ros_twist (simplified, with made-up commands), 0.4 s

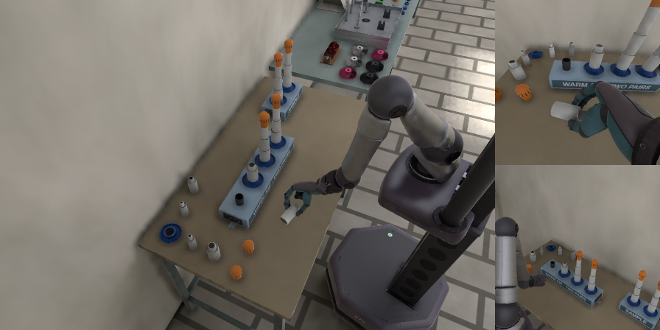R 363 308 838, 4 52 -85, 100 -8 0, 27, tips 15 24 124, 24 66 126, 6 67 125, -10 43 56, -22 42 51. Base. Camera 15 886 1884, 44 -47 -77, -77 -64 -6

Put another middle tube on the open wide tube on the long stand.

twist: {linear: {x: 0.058, y: -0.007, z: 0.083}, angular: {x: -0.42, y: -0.03, z: 0.53}}
gripper: {position: 0.013}
thumb: {thumb_x: 0.000, thumb_y: 0.000, thumb_z: 0.000}
index: {index_x: 0.000, index_y: 0.000, index_z: 0.000}
middle: {middle_x: 0.000, middle_y: 0.000, middle_z: 0.000}
ring: {ring_x: 0.000, ring_y: 0.000, ring_z: 0.000}
little: {little_x: 0.000, little_y: 0.000, little_z: 0.000}
cmd_vel: {linear: {x: 0.000, y: 0.000}, angular: {z: 0.000}}
